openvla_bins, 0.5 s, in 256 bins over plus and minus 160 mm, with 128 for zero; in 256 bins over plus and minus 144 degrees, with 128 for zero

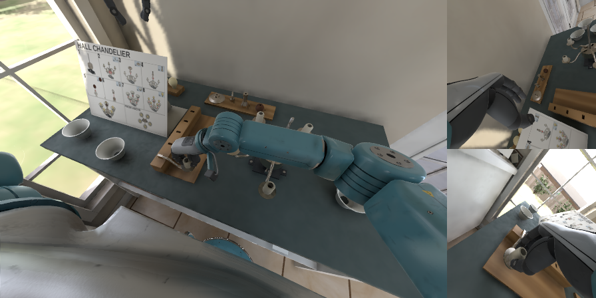R -118 43 488, -11 52 84, -94 -34 9, 18, tips 15 29 124, 22 63 125, 4 61 125. L -223 -328 367, 0 57 83, -83 46 -32, 38, tips 15 -20 124, 21 -74 125, 4 -74 125. Base. Head 20 56. Camera 507, 0 -56 -83

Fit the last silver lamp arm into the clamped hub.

138 107 92 128 128 128 8 128 129 128 127 127 128 128 127 128 128 128 128 128 128 128 103 128 128 128 128 128 128 128 128 128 128 128 128 128 128
